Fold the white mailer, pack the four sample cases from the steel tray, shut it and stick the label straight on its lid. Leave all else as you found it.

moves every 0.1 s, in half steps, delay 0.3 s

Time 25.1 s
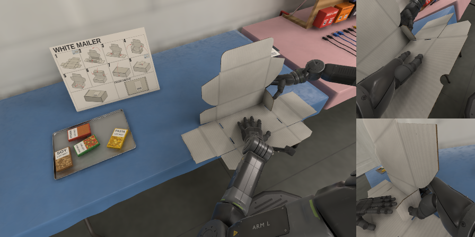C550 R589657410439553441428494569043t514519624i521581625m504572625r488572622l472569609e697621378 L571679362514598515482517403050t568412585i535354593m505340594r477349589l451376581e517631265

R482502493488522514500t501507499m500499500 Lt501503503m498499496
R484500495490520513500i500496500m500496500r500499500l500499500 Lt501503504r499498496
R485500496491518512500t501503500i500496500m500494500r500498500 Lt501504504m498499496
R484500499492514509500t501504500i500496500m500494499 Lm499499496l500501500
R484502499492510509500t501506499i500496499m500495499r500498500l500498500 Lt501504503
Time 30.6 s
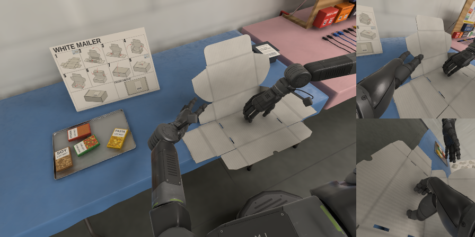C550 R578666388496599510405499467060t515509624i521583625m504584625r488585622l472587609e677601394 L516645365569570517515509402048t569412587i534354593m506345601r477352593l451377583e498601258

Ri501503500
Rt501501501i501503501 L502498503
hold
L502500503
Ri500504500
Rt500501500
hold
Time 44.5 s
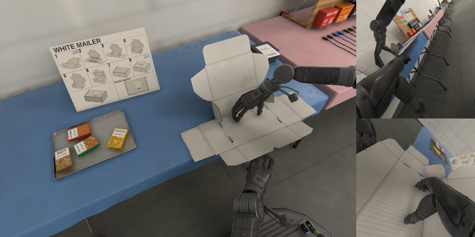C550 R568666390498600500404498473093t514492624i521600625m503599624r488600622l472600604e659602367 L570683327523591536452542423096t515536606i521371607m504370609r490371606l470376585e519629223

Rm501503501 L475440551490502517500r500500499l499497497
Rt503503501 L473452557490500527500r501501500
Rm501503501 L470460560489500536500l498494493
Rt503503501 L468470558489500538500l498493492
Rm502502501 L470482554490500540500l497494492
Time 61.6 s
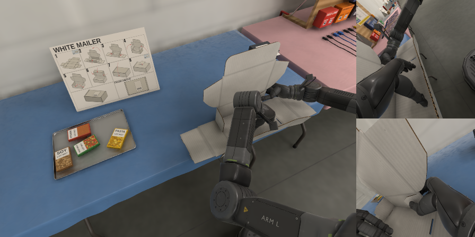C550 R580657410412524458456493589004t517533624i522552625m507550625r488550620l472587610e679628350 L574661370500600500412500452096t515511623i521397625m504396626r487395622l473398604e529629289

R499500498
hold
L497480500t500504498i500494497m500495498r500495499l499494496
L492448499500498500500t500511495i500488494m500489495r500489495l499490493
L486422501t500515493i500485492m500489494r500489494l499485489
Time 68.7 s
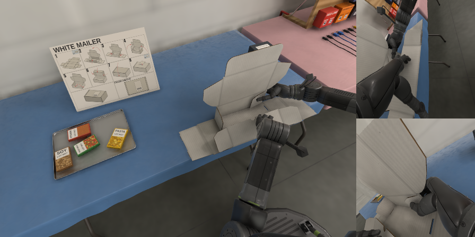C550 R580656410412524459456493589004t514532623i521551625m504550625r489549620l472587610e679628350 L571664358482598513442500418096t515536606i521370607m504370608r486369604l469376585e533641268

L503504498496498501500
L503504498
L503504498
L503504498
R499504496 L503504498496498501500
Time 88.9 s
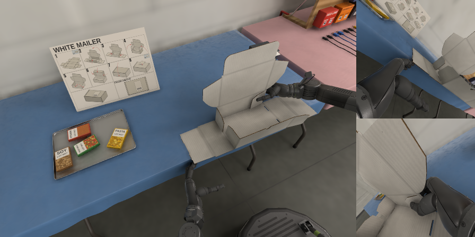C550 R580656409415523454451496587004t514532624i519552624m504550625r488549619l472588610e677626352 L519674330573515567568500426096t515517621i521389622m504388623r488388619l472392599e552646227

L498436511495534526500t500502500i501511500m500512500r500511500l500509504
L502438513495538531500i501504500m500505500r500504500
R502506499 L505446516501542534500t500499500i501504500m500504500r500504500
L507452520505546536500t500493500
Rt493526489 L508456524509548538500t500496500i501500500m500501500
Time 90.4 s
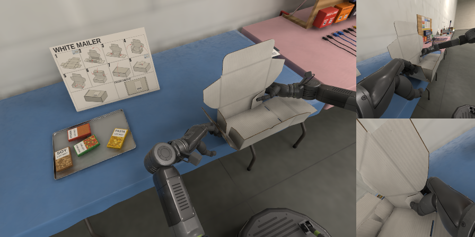C550 R580656409415523453451496587003t515533623i519553624m504550625r488549619l472588610e677626352 L525640341563577507466536413058t515487625i521415625m504414625r488412622l472409609e512629249

L533492531535532514500i500499500
L532496526533528508500i500501500
L532500523531526502500i500503501
L533506521529522499500i500503501
L535508521528518497500i500503501
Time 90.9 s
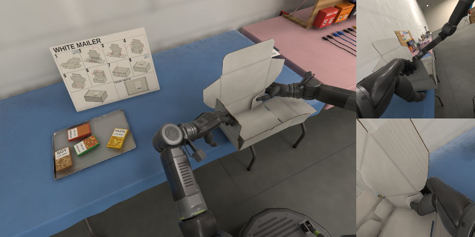C550 R580656409415523453451496587003t515533623i519553624m504550625r488549619l472588610e677626352 L532638350552584515436550442070t515494625i521406625m504412625r488412622l472409609e514629261

Rt492526488i501488496 L540514520520510490500i500503500
L543520518511504484500
L541528515507502485500i500501500
R500506497502500499500i499489495 L537534513504500489500i500501500
L528534511502500499500
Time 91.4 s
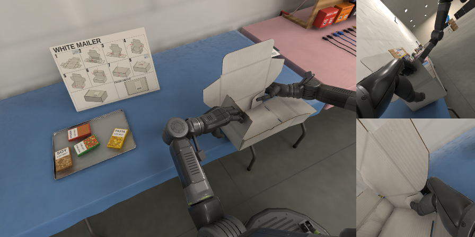C550 R580656409415523453451496587003t515533623i520553625m504550625r488549619l472588610e677626352 L540640356558577526429563468068t515494625i521411626m504412625r488412622l472409609e520632269

L522530509496500508500
L512518506
hold
Lm500500501
hold
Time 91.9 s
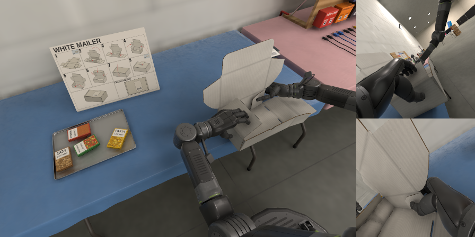C550 R580656409415523453451496587003t515533623i521553625m504550625r488549619l472588610e677626352 L549648360562573528433568471067t515494625i521413625m504412625r488412622l472409609e526636272

L503500500500498503500t500498500i500502500m500503501r500503500l500502500
R502504496506500501500 L508504504496494511500t500496500i500505500m500505500r500505500l500505500
R504504495510500503500 L512508506491492519500t500496500m500505500l500505500
R504504492511500504500 L515512507488492524500t500496500i500505500m500505500r500505500l500505500
R504504492511500504500 L514514505486492528500t500496500i500505500m500505500r500505500l500506500
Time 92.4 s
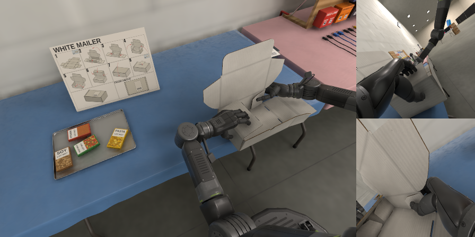C550 R580656409415524453451496587003t515533623i521553625m504550625r488549619l472588610e677626352 L549649360561574527432567470067t515494625i521413625m504412625r488412622l472410609e526636272

L511516504485496531500t500501500i500501500m499500500r499505500
L507516502485498531500t501493500i500502500m500501500
L504516502486500528500r500502500
L503514500486500528500t501492500i500504500m500503500r500502500l500502500
L502514499487500527500i500505500m500504500r500504500l500503500
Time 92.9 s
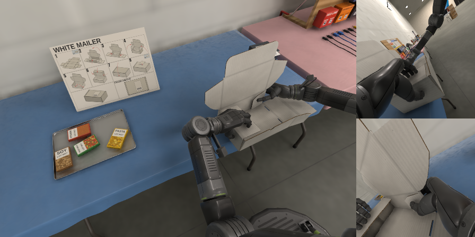C550 R580656408414524455452488587003t515533623i521553625m504550625r488549619l472588610e677628350 L551652362542588522422547459056t515490624i521420625m504418625r488421622l472420609e524635271

L502512499489500526500t500495500i500506500m500504500r500505500l500504500
L502510499486500525500t500495499i500505499m500504499r500505500l500504500
L500508500486500528500t499494499i500505499m500504499r500501500l500504500
L500508500486500528500i500504500m500504500r500501500l500504500
L499506498486502528500r500501500
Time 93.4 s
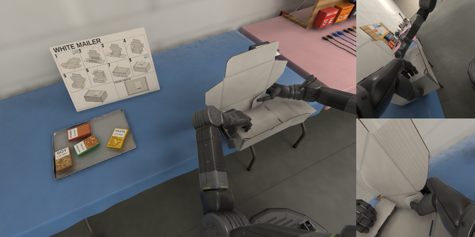C550 R580656408414524455452488587003t515533623i521553625m504550625r488549619l472588610e677628350 L550656361520597511414522455045t515483625i521424625m504421625r487425622l472423609e521632274

L499506496488502524500t500497500i500503500m500502500l500503500
L498506497490502520500t500496500i500504500m500502500l500503500
L496504495496502508500t501496500m500503500r500501500
L495498496502502496500t501496499i500503500l500502500
L494498495506500491500t500496500i500504500m500503500l500503500
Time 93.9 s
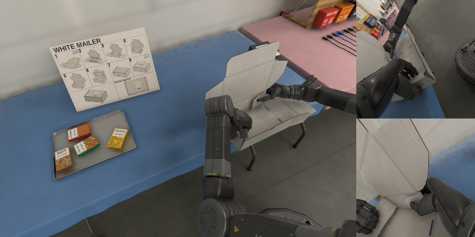C550 R580656408414524455452488587003t515533623i521553625m504550625r488549619l472588610e677628350 L549658361496600498411496454035t515477624i521429625m504426625r487428622l472428609e520628280

L494498495506500491500m500503500r500501500
L495498496506500491500t500497500
L495498496504500489500t500497499i500506499m500504499l500503500
L495496496504500489500t500496499i500507499m500504499r500501500
L495496496504500492500t500496499m500505499
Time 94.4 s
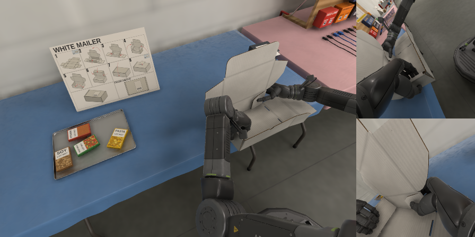C550 R580656408414524455452488587003t515533623i521553625m504550625r488549619l472588610e677628350 L548658360497600499411497455028t515472624i521430626m504429625r487429622l472433609e519628279

L495496496504500492500t501495499i500507498r500501500
L496496498504500492500t501494498i500507498m500504499r500501500l500501500
Lt501493498i499507498r500501500
L499496498t501493498i499507498m500504499r500502500l500501500
L499496498502500499500t501493498
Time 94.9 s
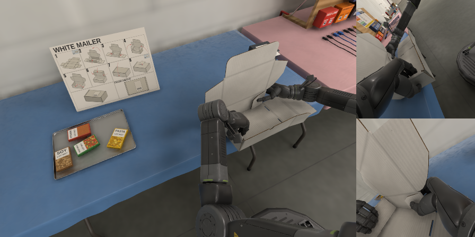C550 R580656408414524455452488587003t515533623i521553625m504550625r488549619l472588610e677628350 L548658360505600503411506455021t515469623i521433625m504433625r487430621l472436609e519629276

Lt501491498i500508498l500501500
Lt501490498i500509498m500504499r500502500
L502498499498500501500t501492498i500507498m500503499
L504498499496500508500t500498499i500502499m500501499r500500499
L507496502493500515500t500501500i500499500m500499500r500498500l500499500
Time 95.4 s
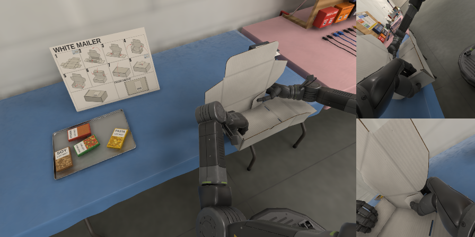C550 R580656408414524455452488587003t515533623i521553625m504550625r488549619l472588610e677628350 L547658360508600504411509455018t515467622i521435625m504434625r487432621l472436609e519629275

L511496504491500519500t500501500i500498500m500498500r500497500l500498500
L512496506491502519500t500501499i500498500m500498500r500497501l500497500
L512496506491502519500t500501499i500498500m500497500r500497500l500497500
L511498504493500518500t500500499i499497500m500497500r500497500l500497500
L508498501496500511500t500498499r500498500
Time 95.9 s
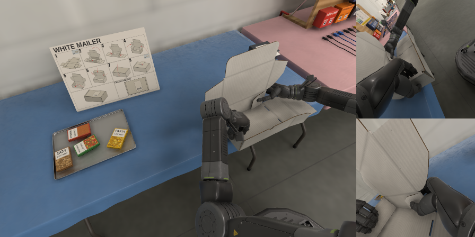C550 R580656408414524455452488587003t515533623i521553625m504550625r488549619l472588610e677628350 L548658360499600499411499455022t515470623i521433625m504433625r487432621l472436609e519628279

L504498499498500504500
Lt500495499m500499500
hold
Lt500496500i501501500r500503500
L499498498t501484496i500508498m500504499r500505500
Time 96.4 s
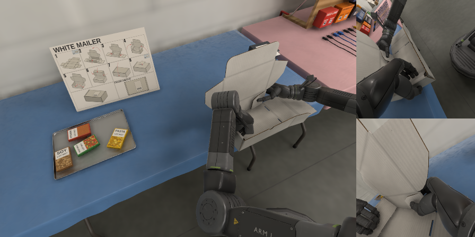C550 R580656408414524455452488587003t515533623i521553625m504550625r488549619l472588610e677628350 L549658361487599494411486456031t515475623i520430625m504429625r487428622l472432609e520626283

L496498498502500499500t503473491i500515496m501508498r500505500
L495500496502500496500t503469489i500516496m501509498
L496498498502500493500i500514496m500507498r500502500l500501500
L496498498504500492500i500515495m500507498r500503500l500502500
L496498498507500490500t501475490i499517495m500508498r500504500l500503500
L495500496506500488500m500509498r501505498l500503500
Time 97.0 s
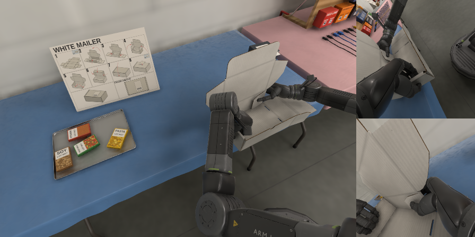C550 R580656409414524455452488587003t515533623i521553625m504550625r488549619l472588610e677628350 L549658360489599495411488456018t516467622i521434624m504433624r487433622l472432609e519626282

L493500498506500488500t501475490i499517495r501506498l500503500
L493500498504500489500i499517494m500509497
L496498498504500489500
L497498500504500492500t501478490i500516494m501508497l500502500
L497498500504500492500m500506499l500503500
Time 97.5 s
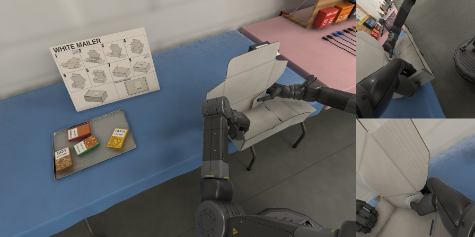C550 R580656409414524455452488587003t515533623i521553625m504550625r488549619l472588610e677628350 L547658360499600500410499456010t516462622i521438624m504437624r488437621l472436609e518627278

L496498498506500491500
L496498498506500491500t501479491i499515495m500506498
L498498497502498493500i499516495m501507497r500502500l501502500
L499496498i499517494m501508497
L500498500500500500500t500478490m500509496r500503499l501503499
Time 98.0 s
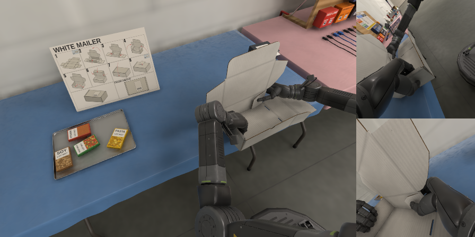C550 R580656409414524455452488587003t515533623i521553625m504550625r488549619l472588610e677628350 L547658359507600504410508456004t516459621i521440624m504440624r488439621l472439609e518629276

hold
hold
L502498499498498504500t500483492i499513495m501507497l501502500
L504498499496498508500t500494498i500504499m501502499r500501500l500501500
L506500501496498511500t500501500i500499500m500499500r500499500l500499500
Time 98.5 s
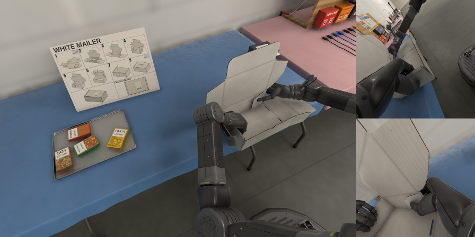C550 R580656409414524455452488587003t515533623i521553625m504550625r488549619l472588610e677628350 L547658359509599505411510456004t516459622i521441625m503440624r488439621l472439609e518629275

L507500500496498511500t500501500r500498500l500498500
L507500500496500511500t500501500i500498500m500498500r500497500l500497500
Rt492525489i499488495 L507502500496500511500t500501500i500498500m500497500r500497500l500497500
L507500500496498511500t500506500i500494500m500494500r500494500l500493500
L507500500496498511500t500515501i500488501m500489501r500489500l500488500
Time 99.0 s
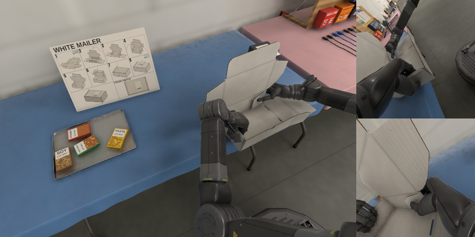C550 R580656409414524455452488587003t515533623i521553625m504550625r488549619l472588610e677628350 L547658360501600501411502455008t516462622i521439625m504439624r488438621l472438609e518628277

Lt500519501m500490501
Lt499513501i500493500r500494501l500493500
Lt499505501
hold
Li500499500
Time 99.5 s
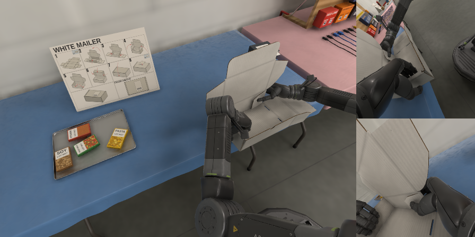C550 R580656409414524455452488587003t515533623i522553625m504550625r488549619l472588610e677628350 L548659360494600497411493454037t516479624i521428626m504427625r488426621l472425609e519627279

hold
L500498497
L499498496
hold
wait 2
Rt495513495i499494497m500492495l500501500 L503482490502500496500t500505500i500495500m500494500r500495500l500494500
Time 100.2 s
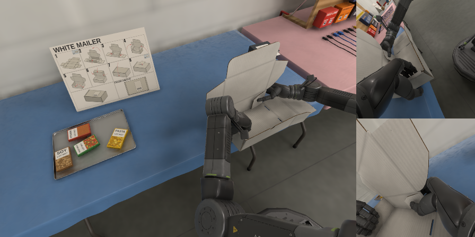C550 R580656409414524455452488587003t515533623i522553625m504550625r488549619l472588610e677628350 L548659359494600497411493454040t515481625i521426625m504426625r488425622l472424609e518627279

R501504494499502498500t500501500i500499500m500499500r500499500l500501500 L507464485503500490500t500510500i500489500m500489500r500489500l500489500
R501504494498502497500t500499500i500501500m500501500r500501500 L502448493503500490500t500515500i500484500m500484500r500486500l501489500
R500502493496502498500t499499500i500502500m501502500r500502500l500501500 L497440510504500495500t500518500i500483500m500483500r500483500l501489498
R499500496496502498500t499499500i500502500r500503500l500502499 L496432525t500517500i500483500m500482500r500482500l500488495
R503498498t499498500i500503500m500502500r500503500l500503499 L503436535t500515499i500486500m500486500r500488499l499487494
R512496503496500498500t499491500i500511500m500512500r499513502l500508497 L525456544500496500500r500491499l499490495
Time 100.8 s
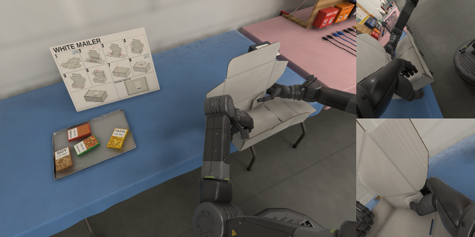C550 R580657408414524456452490587007t516531624i522554625m504551626r488549620l472588610e678628350 L549653358499600499411498454060t515490625i521415625m504416625r488415622l472413610e517627278

R525496507496500498500t499484500i499516500m500517499r500518502l500512495 L544478550500492500500l499494497
R537498513496500498500t500477499i499520500m500518499r500522501l500512494 L557490550500492500500l499496498
R547500517496500498500t500478499i499519500m500516500r500521500 L554496550500492500500
R558498522495500496500t500483500i500518500m500520501r500516501 L539530536
R562498524496500495500t500487501i500518500m500522501r500519500e533478511 L520564520l500499499
